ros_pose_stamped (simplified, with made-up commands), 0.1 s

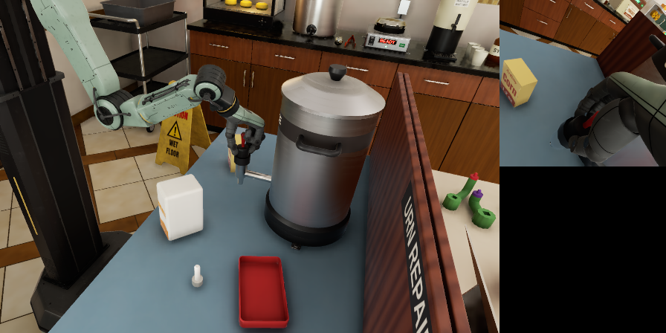R 623 89 196, 0 0 -100, 61 79 0, 30, tips 20 31 148, 31 80 150, 8 81 149, -13 51 68. Camera 902 -739 726, -24 79 -56, 94 34 7
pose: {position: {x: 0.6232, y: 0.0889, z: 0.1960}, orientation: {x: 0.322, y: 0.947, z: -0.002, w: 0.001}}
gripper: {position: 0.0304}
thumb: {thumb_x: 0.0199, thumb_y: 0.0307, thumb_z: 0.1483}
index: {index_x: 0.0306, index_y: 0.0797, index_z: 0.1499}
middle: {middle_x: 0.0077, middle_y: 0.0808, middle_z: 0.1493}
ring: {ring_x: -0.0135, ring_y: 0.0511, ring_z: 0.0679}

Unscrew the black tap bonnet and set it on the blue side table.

pose: {position: {x: 0.6243, y: 0.0892, z: 0.1970}, orientation: {x: 0.135, y: 0.991, z: -0.002, w: 0.002}}
gripper: {position: 0.0151}
thumb: {thumb_x: 0.0199, thumb_y: 0.0456, thumb_z: 0.1444}
index: {index_x: 0.0296, index_y: 0.0732, index_z: 0.1484}
middle: {middle_x: 0.0077, middle_y: 0.0748, middle_z: 0.1472}
ring: {ring_x: -0.0135, ring_y: 0.0519, ring_z: 0.0676}
